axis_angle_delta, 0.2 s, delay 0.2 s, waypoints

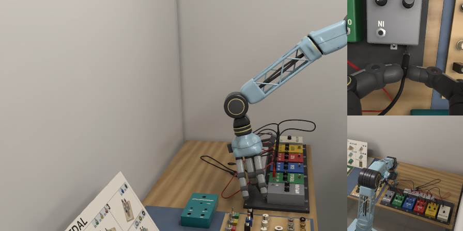R 581 128 81, -26 3 -97, -17 98 7, 4, tips 0 -15 159, 30 95 176, 0 12 161, -30 95 176. Base. Camera 241 1500 722, 41 -87 -27, -91 -41 -5

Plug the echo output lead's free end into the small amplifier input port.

position: 0.8 0.1 3.2; rotation: 0.03 -0.85 -0.53 7.0; gripper: 0.0; thumb: 0.0 1.3 -0.9; index: 0.0 0.1 -0.1; middle: 0.0 -2.1 -1.3; ring: 0.0 0.1 0.0
base: -0.1 0.0 0.0
